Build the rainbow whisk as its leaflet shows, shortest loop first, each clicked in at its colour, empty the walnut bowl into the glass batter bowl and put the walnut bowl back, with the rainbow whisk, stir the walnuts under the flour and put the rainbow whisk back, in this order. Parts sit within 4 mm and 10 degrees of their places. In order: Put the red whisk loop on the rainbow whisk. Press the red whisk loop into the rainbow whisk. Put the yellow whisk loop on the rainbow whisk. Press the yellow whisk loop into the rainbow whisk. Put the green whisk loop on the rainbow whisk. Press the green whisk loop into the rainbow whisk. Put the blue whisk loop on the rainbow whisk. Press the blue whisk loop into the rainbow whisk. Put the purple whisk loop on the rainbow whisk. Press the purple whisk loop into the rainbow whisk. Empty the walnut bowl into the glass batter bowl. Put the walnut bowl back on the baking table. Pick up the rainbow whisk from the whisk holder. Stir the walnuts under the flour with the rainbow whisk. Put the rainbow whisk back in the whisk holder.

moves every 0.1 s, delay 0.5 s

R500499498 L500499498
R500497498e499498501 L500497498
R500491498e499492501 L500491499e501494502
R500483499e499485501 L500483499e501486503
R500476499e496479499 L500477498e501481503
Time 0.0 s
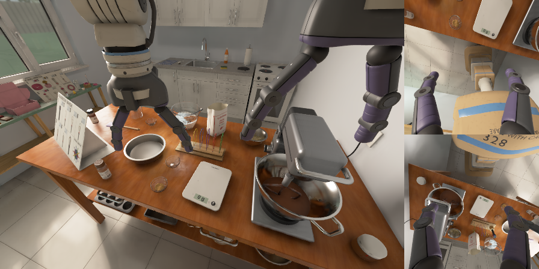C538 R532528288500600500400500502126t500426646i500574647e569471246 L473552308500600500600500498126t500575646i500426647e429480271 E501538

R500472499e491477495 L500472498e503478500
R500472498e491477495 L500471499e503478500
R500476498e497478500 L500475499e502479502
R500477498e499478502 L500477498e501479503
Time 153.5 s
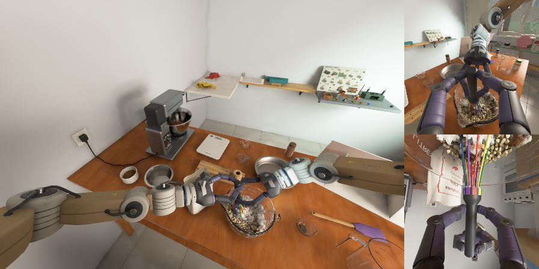C538 R532629323414549489514501401014t500484645i500515645e612558285 L527610322594516530530499405015t500516645i500485646e408584287 E501538

hold
hold
hold
R502503481 L507503482
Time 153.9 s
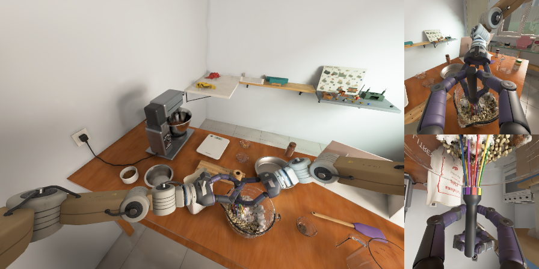C538 R532629323414549489514501401014t500484645i500515645e612558285 L527610322594516530530499405015t500516645i500485646e408584287 E501538

R510507465 L515507466e511514493
R522508463 L526508465e522516493
R532507473 L534506476e532514496
R538505489 L539505492e539509500
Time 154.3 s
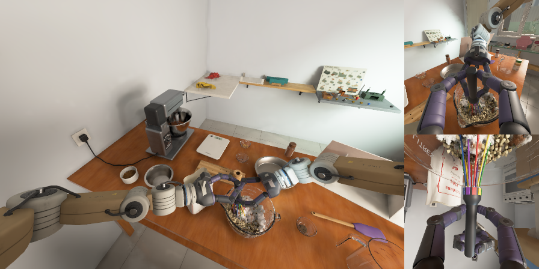C538 R532629323414549489514501401014t500484645i500515645e612558285 L527610322594516530530499405015t500516645i500485646e408584287 E501538

R538503504 L537503508e539502504
R532500519 L528500522e533495507
R524499530 L518499531e527491509
R510497537 L503498537e515488510
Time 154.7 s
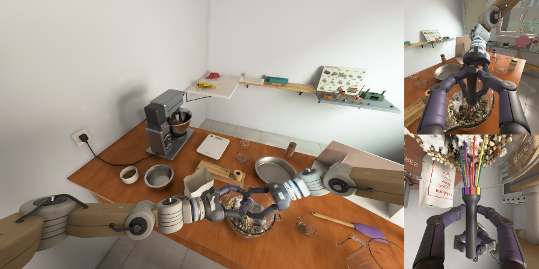C538 R539632313414549489513502401015t500484645i500515645e619558279 L535613311594516529530499405015t500516645i500485646e413589285 E501538

R497496539 L490496537e502488510
R481492535 L475493531e487488510
R468490527 L465490522e475489508
R459487512 L458487508e463490504
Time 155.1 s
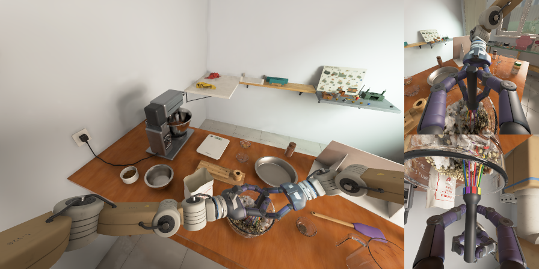C538 R552633317413548488514501401015t500484645i500515645e621557277 L550614317594516529530499405015t500516646i500485646e428590286 E501538

R456486496 L457486493e458493499
R460486478 L464486476e459497494
R468487464 L474487463e466501490
R486491454 L491491455e482506490
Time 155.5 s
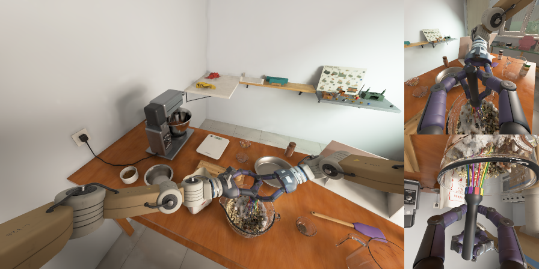C538 R549632331413548487514499401015t500485645i500517645e610560286 L545613331594516530530498405015t500516645i500484646e429586290 E501538

R504495453 L508495454e500511491
R523500460 L526500462e520515494
R536504473 L538504474e534516497
R542508491 L543508493e542511501
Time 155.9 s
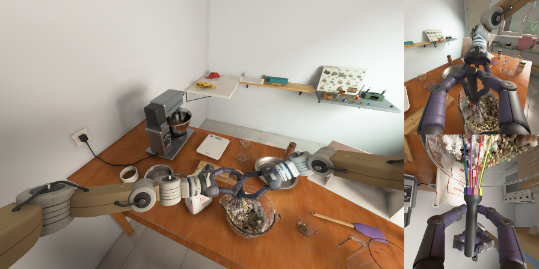C538 R534627327414549488514500401014t500485645i500516645e609557287 L529608326594516530531498405015t500516645i500485646e413583289 E501538

R542510508 L541510509e544505503
R534510524 L532510525e538498505
R522509534 L518509535e528493506
R507507540 L502507539e515491508
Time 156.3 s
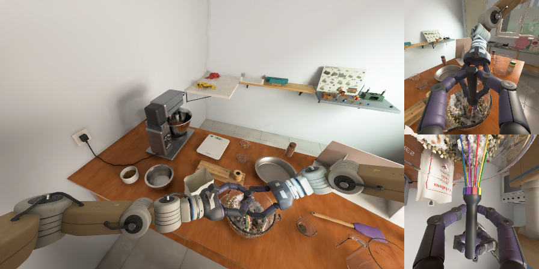C538 R539627312414549489513501401015t500484645i500515645e622555278 L535608310594516530530499405015t500516645i500485646e411588285 E501538

R493505541 L488505538e503490508
R479502534 L474503531e488492507
R468499525 L465500521e477493505
R461498510 L461498505e468496501
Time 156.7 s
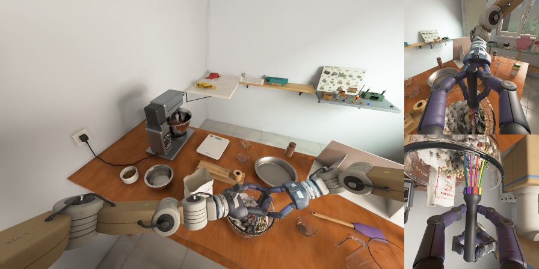C538 R553631317413548488514501401015t500485645i500516645e622556276 L550612316594516530530499405015t500516645i500485646e427590286 E501538

R459496496 L462496491e464498497
R464495480 L468494476e465501493
R471493468 L477493466e471503491
R485490460 L492490460e483505491
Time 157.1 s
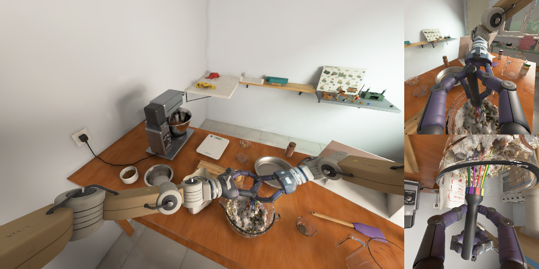C538 R549633330413548487514499401015t500486645i500517645e610560286 L544614331594516530530498405015t500516645i500484646e429586289 E501538

R499488457 L506488458e497507493
R517487462 L522487464e514508497
R531488470 L534487473e529508501
R541489486 L543489489e540504505
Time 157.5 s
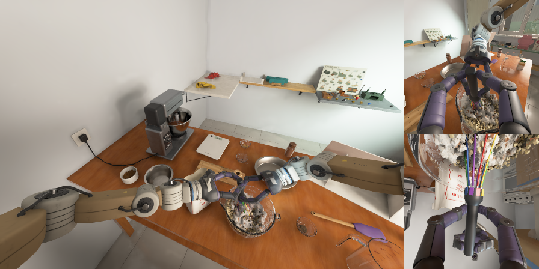C538 R536633327414549488513500401014t500486645i500517645e608561286 L530614326594516530531498405015t500515645i500484646e414586287 E501538

R543491503 L543491506e543498508
R538495522 L536495525e539492511
R527499536 L523499538e531488511
R507502544 L504503544e516488510
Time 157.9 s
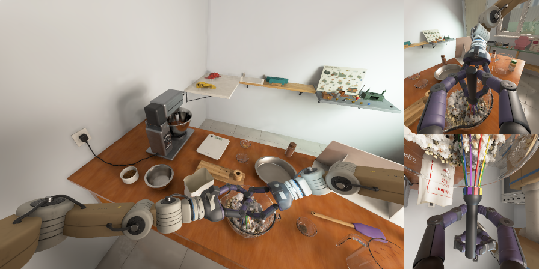C538 R539628312414549489513501401015t500485645i500516645e621557278 L535609310594516530530499405015t500516645i500485646e412589284 E501538

R490505544 L487505543e503489508
R474508536 L470509533e487493505
R463509524 L460509521e475497502
R457508507 L457509504e467501498
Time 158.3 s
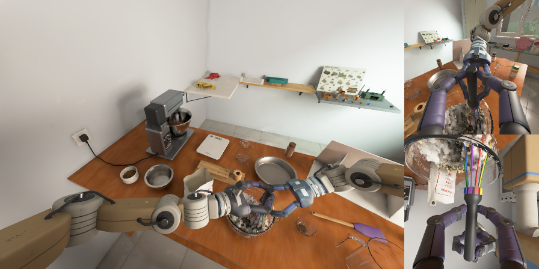C538 R555626316413548489513501401015t500485645i500516645e625553274 L551607316594516530530499405015t500516645i500485646e428589287 E501538

R457507492 L460507489e464503493
R465505477 L469504475e468505490
R473502469 L479502468e475506489
R482500476 L490500477
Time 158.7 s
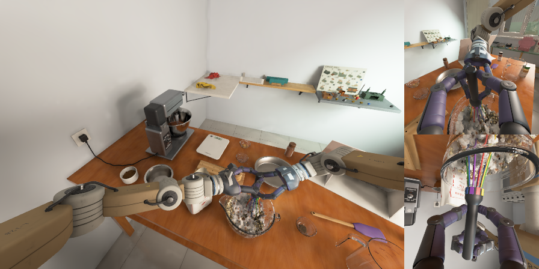C538 R549630331413548487514499401015t500486645i500517645e611558285 L545610331594516530530498405015t500515645i500484646e429585290 E501538

R490499489 L497498491
hold
hold
L501498499
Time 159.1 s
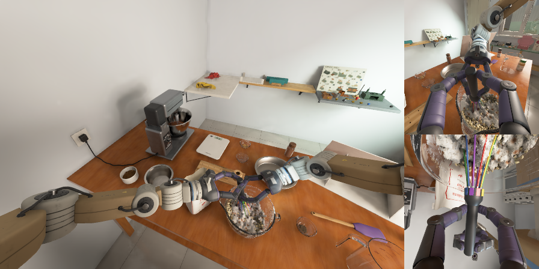C538 R536633327414549488513500401014t500486644i500516645e608561286 L530614326594516530531498405015t500515645i500484646e414586287 E501538

hold
R495498494 L502498496
R499499481 L506498483
R505499468 L512498470
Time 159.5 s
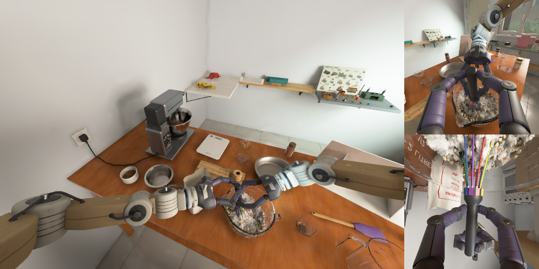C538 R534633323414549489513501401014t500486645i500516645e611561284 L528614322594516530530499405015t500515645i500484646e410587285 E501538

R517498465 L522497468
R528497471 L532496476
R536495487 L538495491e536504505
R539493502 L538493506e539497509
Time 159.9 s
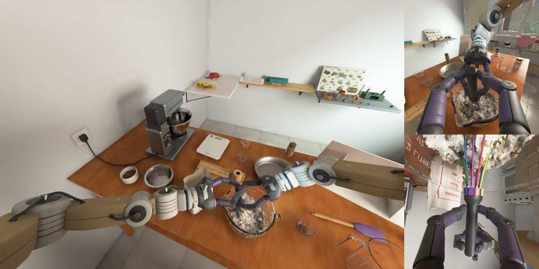C538 R534633322414549489513501401014t500486645i500516645e612561284 L529614321594516530530499405015t500515645i500484646e410588285 E501538

R535491519 L533491522e536490512
R528488532 L523489534e530485513
R513487541 L507488541e516482514
R496487544 L491487542e503482514
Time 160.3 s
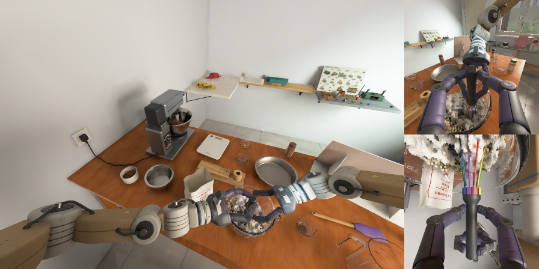C538 R543632312413549490513502401014t500484645i500515645e621559276 L540613310594516529530499405015t500516645i500485646e416592282 E501538

R477489539 L473489537e486485512
R464492528 L461492526e472489508
R455495510 L454496508e462495501
R453500492 L455500490e458500494
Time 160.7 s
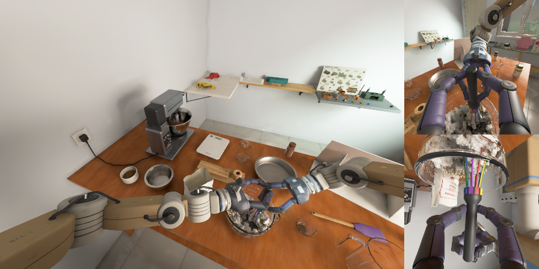C538 R555629321413548488514500401015t500485645i500516646e621557278 L552610320594516529530499405015t500516645i500484646e430589287 E501538

R461504473 L464504472e463506488
R473508461 L477508460e473511484
R491509456 L496509456e489514485
R507510456e522502481 L511510458e505517487
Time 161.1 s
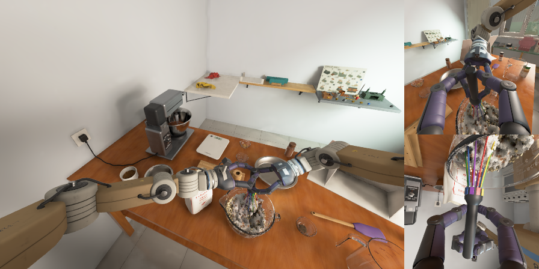C538 R545626334414549488514500401014t500485645i500516646e609557287 L541607334594516530530498405015t500515645i500484646e425583291 E501538

R522509464 L526509466e521517491
R532507475 L535507478e532514496
R538505489 L538505494e538508501
R539503503 L537503507e539502505
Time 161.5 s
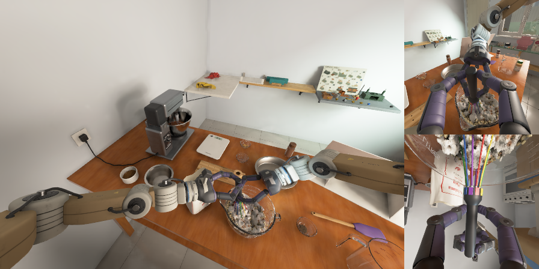C538 R533629323414549489513501401014t500485645i500516645e612560285 L528610322594516530530499405015t500515645i500484646e410586286 E501538

R533501518 L529501521e535495508
R526500530 L520500531e528490510
R511497537 L504498538e515487511
R498495540 L490496539e504487512
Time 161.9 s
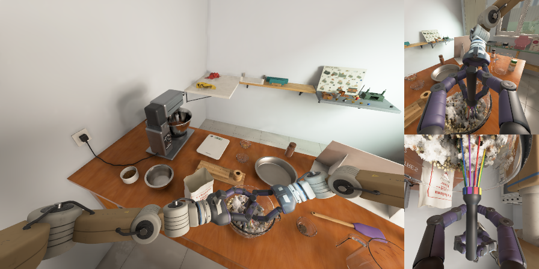C538 R543632312413549489513502401014t500485645i500516646e621559277 L540613310594516529530499405015t500516645i500485646e416592282 E501538

R481492536 L475493533e488487511
R469490527 L465490523e475489509
R460487512 L459487508e464492504
R457486496t500527485i500457473 L458486493e459494499
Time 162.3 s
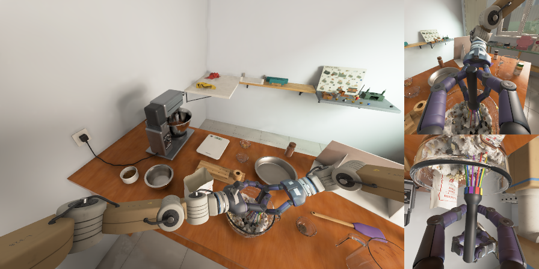C538 R553633321413548488514500401015t500485645i500516646e619559279 L551614320594516529530499405015t500516645i500484646e430591285 E501538

R461486478 L464486476e460497493
R469488464 L474488463e467501489
R487492455 L492492455e483507488
R505496453 L508496453e499513489
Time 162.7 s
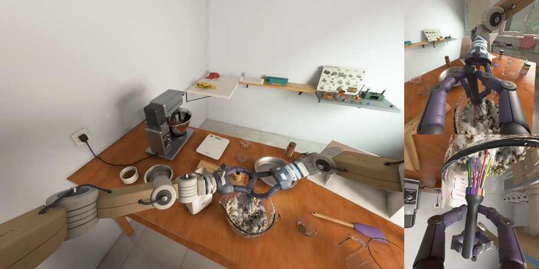C538 R545631332414549487514499401014t500486645i500517646e608560287 L540611333594516530531498405015t500515645i500484646e425586289 E501538

R524500461 L526500463e520516494
R537504473 L539504475e535515498
R544508491 L544508493e544510501
R543510508 L541510509e544504504
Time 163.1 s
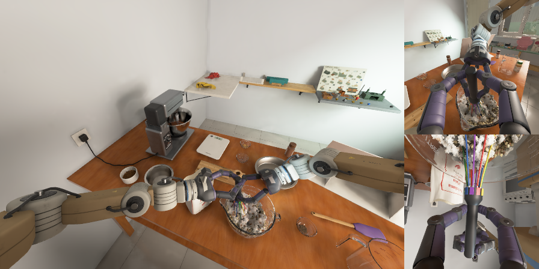C538 R532626323414549489513501401014t500486645i500517646e612558285 L527607322594516530530499405015t500515645i500484646e409585286 E501538

R534511524 L531511525e539497506
R523510535 L519510535e530492508
R508507540 L502508540e517490509
R494505541 L488506538e504490509
